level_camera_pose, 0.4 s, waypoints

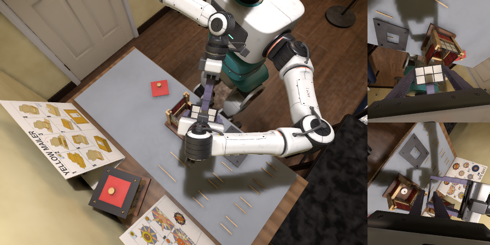R 69 621 291, -13 80 -59, -16 -61 -78, 28. L 60 649 257, 13 80 59, -98 0 21, 99. Base. Camera 894, -1 94 34, 100 1 0
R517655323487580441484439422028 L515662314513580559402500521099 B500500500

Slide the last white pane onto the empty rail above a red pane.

R517659320487580441484439422028 L515662314513580559402500521090
